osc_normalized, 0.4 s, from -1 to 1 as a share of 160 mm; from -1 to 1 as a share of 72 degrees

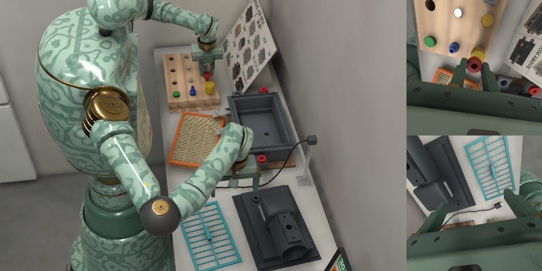R 391 -309 219, 1 0 -100, -100 -5 -1, 110. L 361 319 143, -1 0 -100, 100 6 -1, 28. Base. Camera 245 -1229 1397, 4 70 -72, 100 -7 -1

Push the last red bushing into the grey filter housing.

[0.000, 0.000, 0.000, 0.000, 0.000, 0.000, -1.00, 0.509, -0.282, -0.006, 0.000, 0.000, 0.000, 1.00, 0.000, 0.000, 0.000]
